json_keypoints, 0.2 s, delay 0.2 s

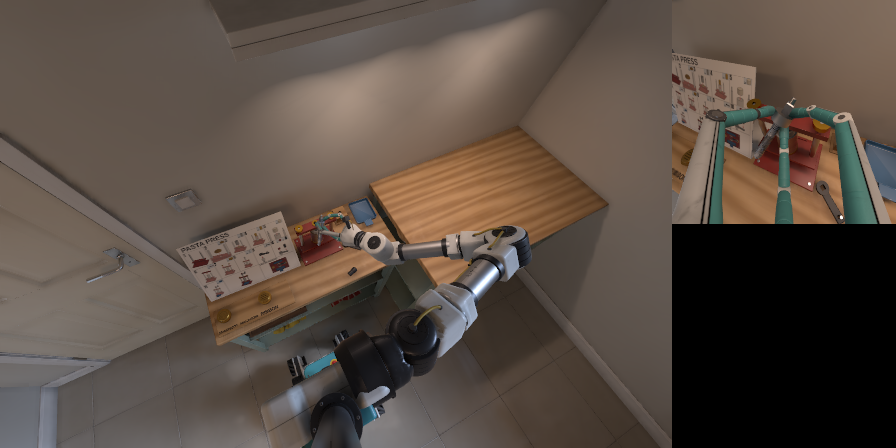R 543 -221 262, 81 37 -46, 10 -86 -51, 21, tips 0 -22 199, 12 8 198, -13 8 198. Camera 36 -40 1212, 44 -21 -87, -44 -90 0
{"arm": {"points": [446.5, -264.6, 316.9, 541.4, -202.9, 272.0, 545.5, -238.2, 251.1], "thumb": [0.0, -21.6, 198.7], "index": [11.8, 7.7, 197.6], "middle": [-13.1, 7.8, 197.7]}}

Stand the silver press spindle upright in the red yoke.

{"arm": {"points": [471.6, -267.9, 352.7, 569.7, -198.9, 338.8, 582.1, -222.0, 336.6], "thumb": [0.0, 0.3, 191.4], "index": [1.9, -8.2, 191.6], "middle": [0.1, -9.9, 190.8]}}
